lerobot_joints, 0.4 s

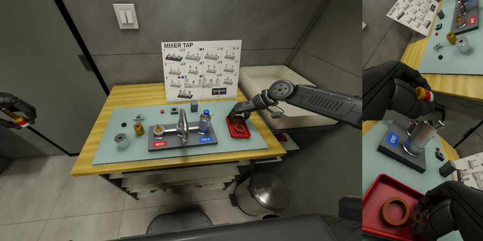R joints 106 74 -115 103 120 -53 -50, 476 -299 27, 0 0 -100, 41 91 0, 15, tips 12 23 104, 20 52 105, 5 49 105, -8 36 47, -18 35 42. L joints 106 94 -82 105 114 -81 -30, 404 419 183, 0 0 -100, -72 69 0, 15, tips 13 -23 105, 20 -50 105, 5 -51 105, -8 -36 47, -18 -35 43. Torso joints 627. Base. Head -6 48. Camera 130 -7 445, 67 -7 -74, -10 -99 0
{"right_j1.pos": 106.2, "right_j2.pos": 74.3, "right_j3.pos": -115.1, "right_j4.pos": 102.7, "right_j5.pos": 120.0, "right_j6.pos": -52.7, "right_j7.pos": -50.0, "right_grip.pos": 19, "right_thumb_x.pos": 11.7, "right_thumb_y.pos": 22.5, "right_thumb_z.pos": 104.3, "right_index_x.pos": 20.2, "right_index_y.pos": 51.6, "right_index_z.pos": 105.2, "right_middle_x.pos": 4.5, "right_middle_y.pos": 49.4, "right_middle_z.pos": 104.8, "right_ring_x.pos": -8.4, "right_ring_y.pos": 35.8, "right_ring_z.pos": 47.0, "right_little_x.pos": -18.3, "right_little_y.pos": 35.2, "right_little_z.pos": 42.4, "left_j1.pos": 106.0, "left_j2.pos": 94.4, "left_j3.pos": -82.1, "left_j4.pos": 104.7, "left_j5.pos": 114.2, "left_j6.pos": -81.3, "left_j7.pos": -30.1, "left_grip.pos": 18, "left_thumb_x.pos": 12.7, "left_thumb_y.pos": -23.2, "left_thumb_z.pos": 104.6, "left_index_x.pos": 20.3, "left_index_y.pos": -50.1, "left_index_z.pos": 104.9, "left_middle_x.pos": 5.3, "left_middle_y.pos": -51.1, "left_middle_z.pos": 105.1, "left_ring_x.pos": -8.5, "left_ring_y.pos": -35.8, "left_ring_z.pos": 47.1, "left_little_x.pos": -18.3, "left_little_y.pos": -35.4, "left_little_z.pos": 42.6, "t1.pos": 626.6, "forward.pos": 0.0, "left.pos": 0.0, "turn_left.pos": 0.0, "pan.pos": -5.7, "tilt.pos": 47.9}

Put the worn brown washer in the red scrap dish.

{"right_j1.pos": 106.7, "right_j2.pos": 74.3, "right_j3.pos": -114.6, "right_j4.pos": 102.6, "right_j5.pos": 120.3, "right_j6.pos": -54.0, "right_j7.pos": -50.1, "right_grip.pos": 29, "right_thumb_x.pos": 12.1, "right_thumb_y.pos": 18.1, "right_thumb_z.pos": 104.2, "right_index_x.pos": 20.0, "right_index_y.pos": 58.2, "right_index_z.pos": 105.7, "right_middle_x.pos": 4.5, "right_middle_y.pos": 55.9, "right_middle_z.pos": 104.9, "right_ring_x.pos": -8.6, "right_ring_y.pos": 35.8, "right_ring_z.pos": 46.7, "right_little_x.pos": -18.0, "right_little_y.pos": 35.2, "right_little_z.pos": 42.3, "left_j1.pos": 106.0, "left_j2.pos": 94.3, "left_j3.pos": -82.1, "left_j4.pos": 104.5, "left_j5.pos": 114.2, "left_j6.pos": -81.3, "left_j7.pos": -30.1, "left_grip.pos": 0, "left_thumb_x.pos": 14.7, "left_thumb_y.pos": -36.4, "left_thumb_z.pos": 101.3, "left_index_x.pos": 18.8, "left_index_y.pos": -42.6, "left_index_z.pos": 102.2, "left_middle_x.pos": 4.9, "left_middle_y.pos": -45.5, "left_middle_z.pos": 102.8, "left_ring_x.pos": -8.6, "left_ring_y.pos": -36.0, "left_ring_z.pos": 47.1, "left_little_x.pos": -18.0, "left_little_y.pos": -35.4, "left_little_z.pos": 42.5, "t1.pos": 626.3, "forward.pos": 0.0, "left.pos": 0.0, "turn_left.pos": 0.0, "pan.pos": -5.8, "tilt.pos": 47.9}
